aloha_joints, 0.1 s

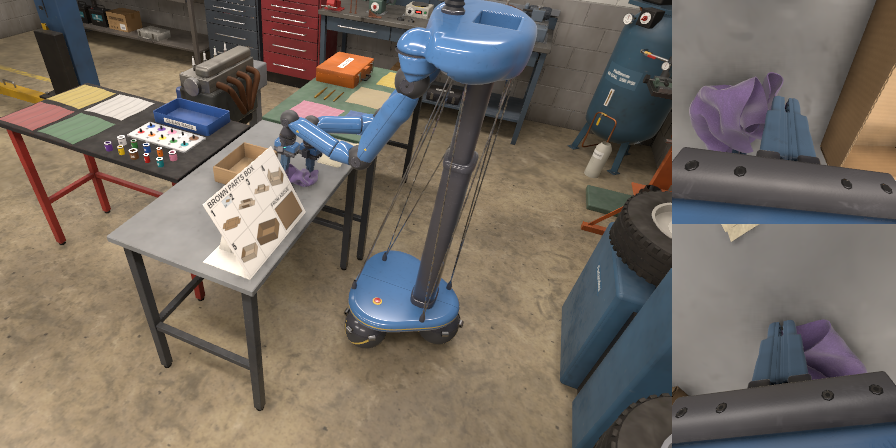R joints -32 27 66 0 -92 -48, 518 54 14, 0 0 -100, -98 18 0, 3. L joints -2 19 92 0 -104 -89, 567 202 93, 12 0 -99, 99 -1 12, 3. Torso joints 755. Base. Camera -237 1626 1093, 28 -73 -62, -91 -40 6
[-0.030, 0.327, 1.603, -0.005, -1.813, -1.548, 0.03, -0.550, 0.465, 1.144, 0.001, -1.607, -0.838, 0.03, 0.755, 0.000, 0.000, 0.000]

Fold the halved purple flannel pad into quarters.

[-0.030, 0.326, 1.605, -0.005, -1.814, -1.548, 0.00, -0.551, 0.461, 1.160, 0.000, -1.621, -0.838, 0.00, 0.755, 0.000, 0.000, 0.000]
